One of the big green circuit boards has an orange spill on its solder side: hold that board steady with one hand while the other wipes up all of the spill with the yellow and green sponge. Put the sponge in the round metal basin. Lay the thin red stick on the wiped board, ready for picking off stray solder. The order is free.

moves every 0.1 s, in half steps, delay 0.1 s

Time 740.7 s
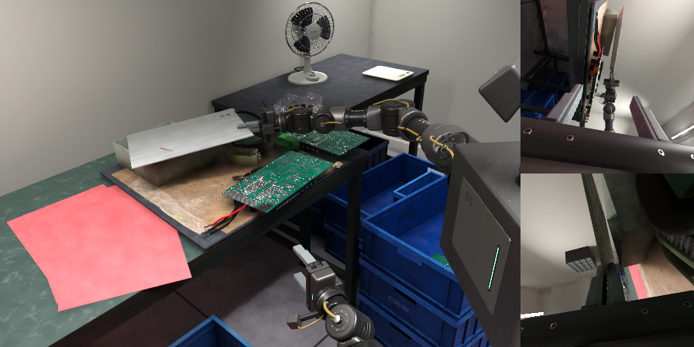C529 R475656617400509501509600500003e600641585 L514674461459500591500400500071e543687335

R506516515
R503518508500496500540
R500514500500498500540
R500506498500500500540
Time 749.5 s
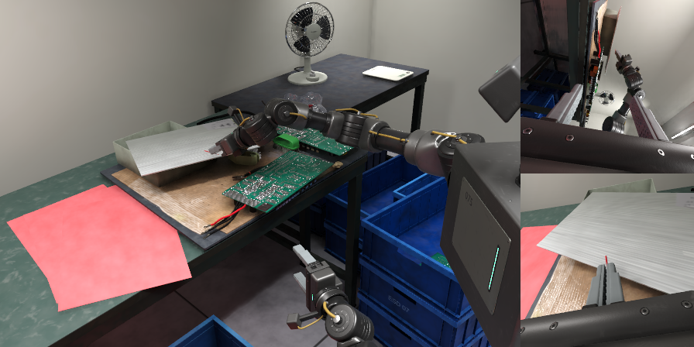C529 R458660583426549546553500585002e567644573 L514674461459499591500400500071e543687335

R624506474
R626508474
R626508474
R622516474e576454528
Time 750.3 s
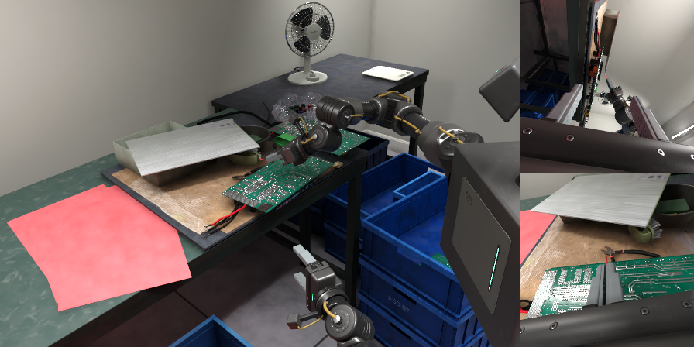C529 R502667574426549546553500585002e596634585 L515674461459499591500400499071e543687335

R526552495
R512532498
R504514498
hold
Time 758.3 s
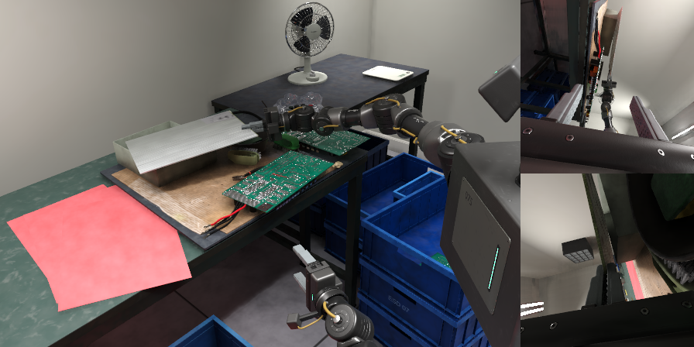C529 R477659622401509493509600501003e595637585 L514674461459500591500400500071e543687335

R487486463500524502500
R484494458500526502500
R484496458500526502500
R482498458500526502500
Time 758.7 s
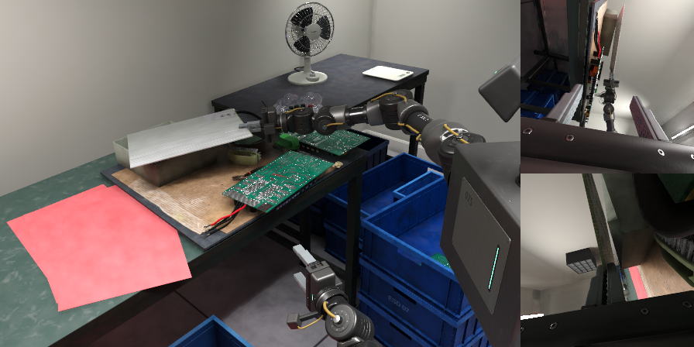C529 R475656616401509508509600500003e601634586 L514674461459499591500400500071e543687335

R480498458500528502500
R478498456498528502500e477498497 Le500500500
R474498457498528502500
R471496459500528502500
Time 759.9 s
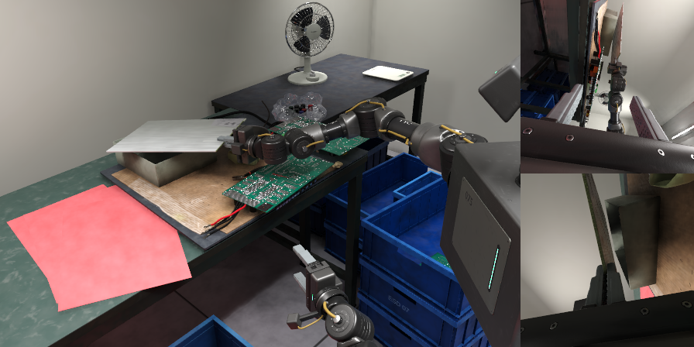C529 R459657594421509561507600494003e577638579 L514674461459500591500400500071e543687335

R456500469502530502500
R454498472502530502500
R450498472500530500500
R448496474500528500500
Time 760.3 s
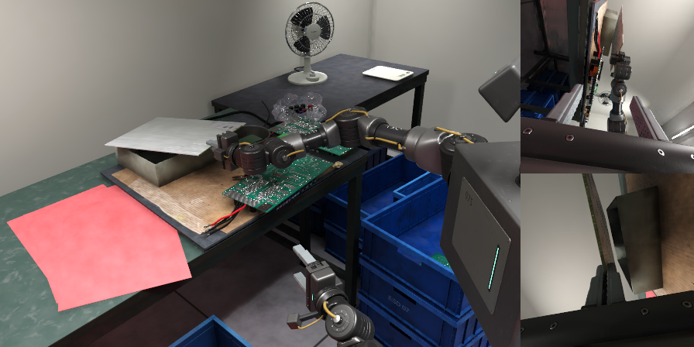C529 R451657589435509575505600493003e561641569 L514674461459500591500400500071e543687335

R448498474500528500500
R451498476502528502500
R457504479502526502500
R466510484502520502500
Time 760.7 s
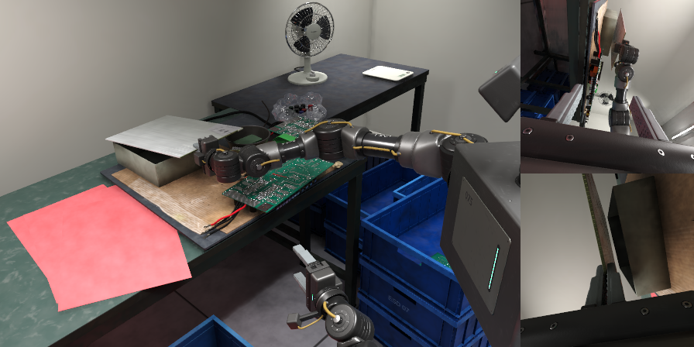C529 R441656585450509586504600492003e544643554 L514674461459500591500400500071e543687335

R481516490
R493520495500504498540
R500514500500502498540
R500506502502502500540
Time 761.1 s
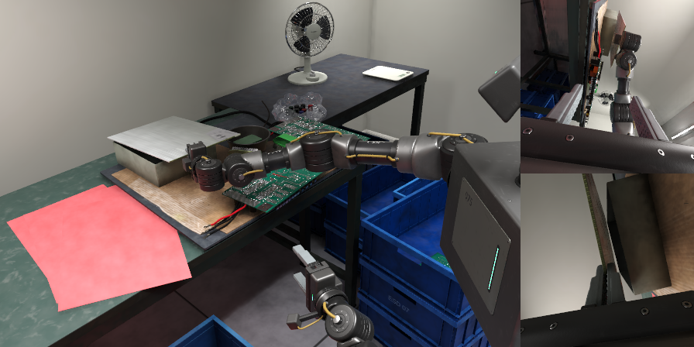C529 R437659582458509591503600492007e536645543 L514674461459499591500400500071e543687335

R500500500502500502540
R500500498500500500540
R502498500500500500539
hold
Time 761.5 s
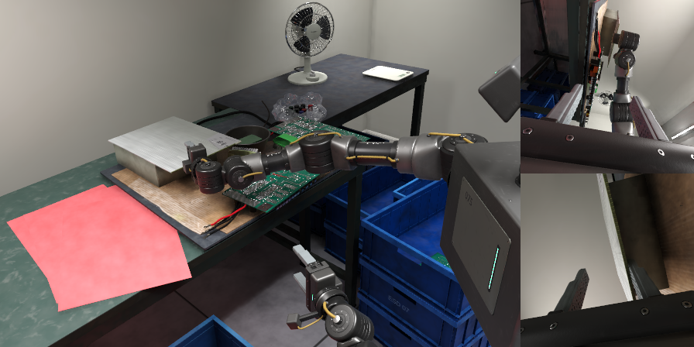C529 R437660582459508591503600492065e536645543 L514674461459499591500400500071e543687335

hold
hold
hold
R505498489
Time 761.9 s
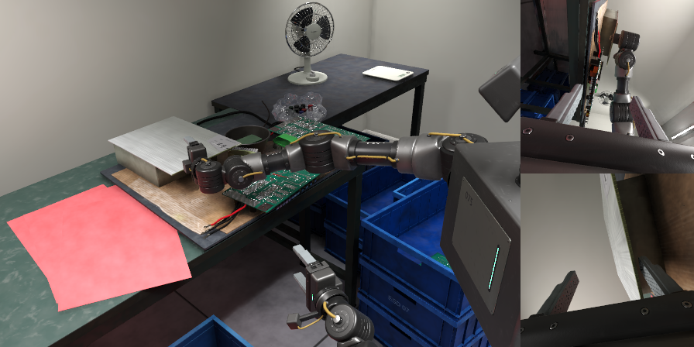C529 R437660582459508591504600492090e536645543 L514674461459499591500400500071e543687335

R511498476
R520494451
R530486434
R534464423
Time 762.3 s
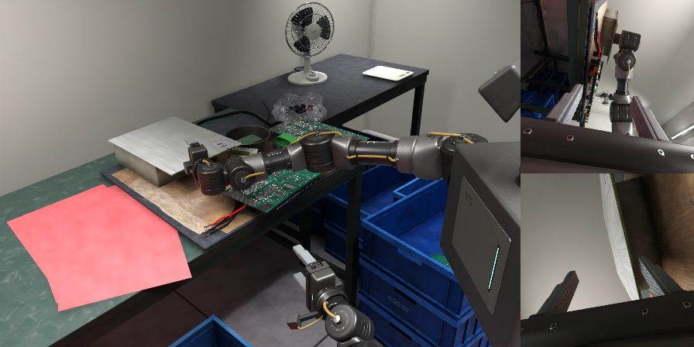C529 R439660578459508591504600492090e537645544 L514674461459499591500400500071e543687335

R534442423500500500500
R532428433
R525428444
R519444459
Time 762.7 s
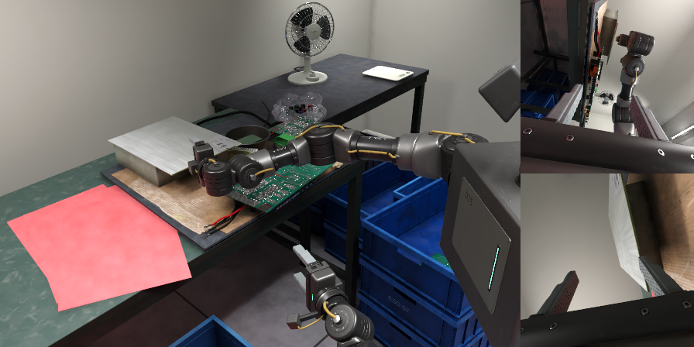C529 R445651564459508591504600492090e538641547 L514674461459499591500400499071e543687335

R511460472
R506480487
R501492496
hold
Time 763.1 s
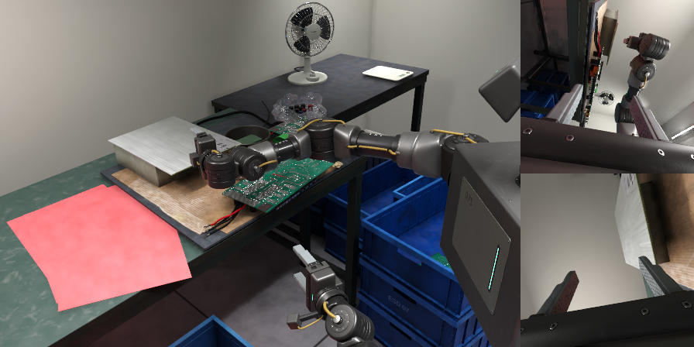C529 R448643559459509591504600492090e538637547 L514674461459499591500400499071e543687335

hold
hold
hold
hold
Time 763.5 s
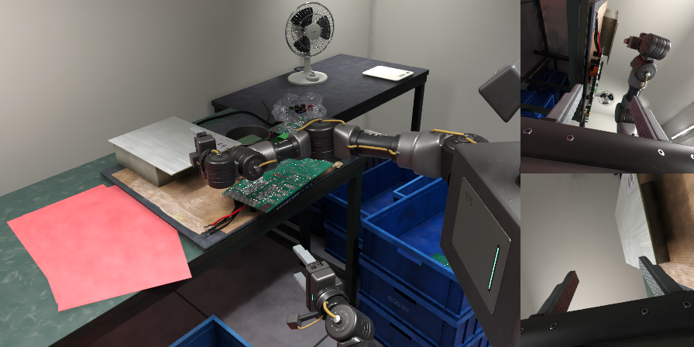C529 R448643559459508591504600492090e538637547 L514674461459499591500400500071e543687335

hold
hold
hold
hold
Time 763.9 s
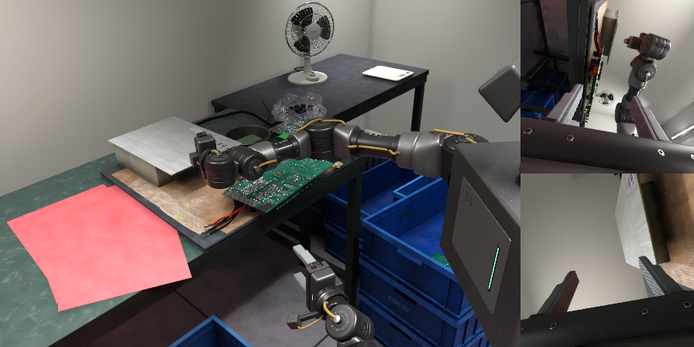C529 R448643559459508591504600492090e538637547 L514674461459499591500400500071e543687335

hold
hold
hold
hold
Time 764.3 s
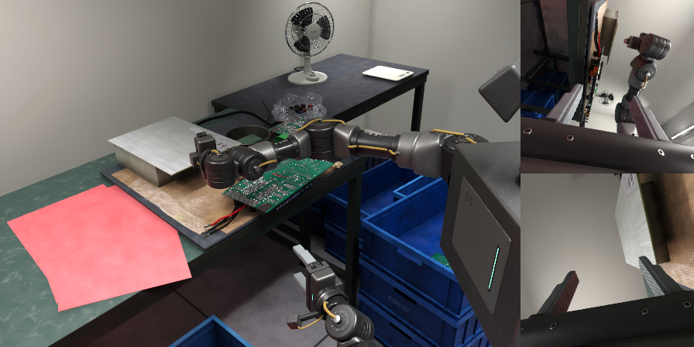C529 R448643559459508591504600492090e538637547 L514674461459499591500400500071e543687335

done
